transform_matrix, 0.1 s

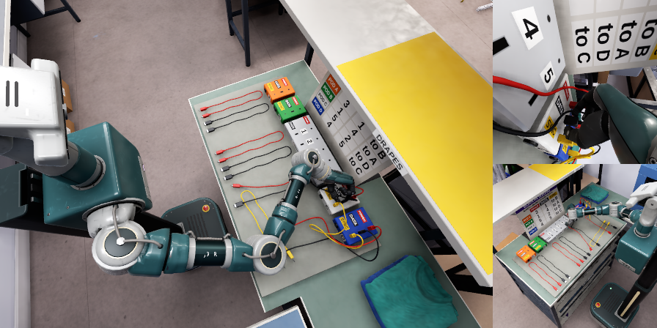R 691 -215 888, 0 -75 -66, 100 -4 4, 10, tips 16 29 124, 15 66 125, 6 43 74, -10 40 66, -21 39 59. Base. Camera 334 -294 1723, 9 37 -92, 93 -36 -5
matrix: 0.061 0.998 -0.004 0.691 0.655 -0.044 -0.754 -0.215 -0.753 0.043 -0.657 0.888; gripper: 0.010; thumb: 0.016 0.029 0.124; index: 0.015 0.066 0.125; middle: 0.006 0.043 0.074; ring: -0.010 0.040 0.066; little: -0.021 0.039 0.059
base: 0.000 0.000 0.000

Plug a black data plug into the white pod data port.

matrix: 0.061 0.998 -0.005 0.690 0.655 -0.044 -0.754 -0.210 -0.753 0.043 -0.657 0.893; gripper: 0.014; thumb: 0.014 0.026 0.125
